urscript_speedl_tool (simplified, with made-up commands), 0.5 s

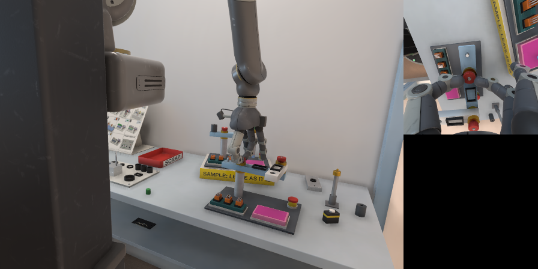R 146 250 782, 2 100 3, 59 -4 80, 19, tips 0 -25 158, 30 95 176, 0 17 160, -30 95 177. Base. Camera 385, 1 21 98, 100 -4 0

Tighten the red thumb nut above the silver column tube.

speedl(in_tool([0.000, 0.000, 0.000, 0.00, 0.00, 0.00]), a=5)
rq_move(209)
set_thumb([0.000, -0.037, 0.013])
set_index([0.000, 0.000, 0.000])
set_middle([0.000, 0.052, 0.026])
set_ring([0.000, 0.000, 0.000])
set_base([0.000, 0.000, 0.000])
